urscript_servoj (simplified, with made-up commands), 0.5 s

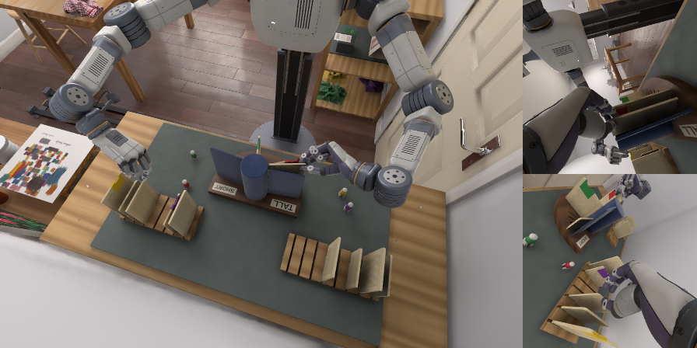R joints 77 45 -69 58 113 -69 -91, 698 -292 1053, 38 5 -92, 1 100 5, 16, tips 15 32 124, 24 62 125, 6 62 125, -10 40 66, -21 39 59. L joints 60 40 -52 69 134 -97 -156, 558 146 1068, 23 -87 -44, 96 27 -5, 0, tips 15 -38 125, 24 -52 126, 6 -53 125, -10 -43 56, -22 -42 51. Torso joints 756. Base. Camera 910 128 1678, -43 -13 -89, -27 96 -1
right: servoj([1.3498, 0.7773, -1.2033, 1.0181, 1.9748, -1.2033, -1.5804])
right: rq_move(213)
right: set_thumb([0.015, 0.032, 0.124])
right: set_index([0.024, 0.062, 0.125])
right: set_middle([0.006, 0.062, 0.125])
right: set_ring([-0.010, 0.040, 0.066])
right: set_little([-0.021, 0.039, 0.059])
left: servoj([1.0452, 0.6926, -0.9051, 1.2092, 2.3394, -1.6888, -2.7235])
left: rq_move(255)
left: set_thumb([0.015, -0.038, 0.125])
left: set_index([0.024, -0.052, 0.126])
left: set_middle([0.006, -0.053, 0.125])
left: set_ring([-0.010, -0.043, 0.056])
left: set_little([-0.022, -0.042, 0.051])
set_torso([0.756])
set_base([0.000, 0.000, 0.0000])

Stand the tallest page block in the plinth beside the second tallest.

right: servoj([1.3321, 0.7197, -1.2429, 0.9122, 2.0043, -1.1800, -1.6659])
left: servoj([1.0241, 0.6879, -0.9016, 1.2000, 2.3353, -1.6857, -2.7508])
left: rq_move(254)
left: set_thumb([0.017, -0.056, 0.118])
left: set_index([0.021, -0.042, 0.122])
left: set_middle([0.005, -0.045, 0.120])
left: set_ring([-0.011, -0.043, 0.056])
left: set_little([-0.021, -0.041, 0.051])
set_base([0.000, 0.000, 0.0001])
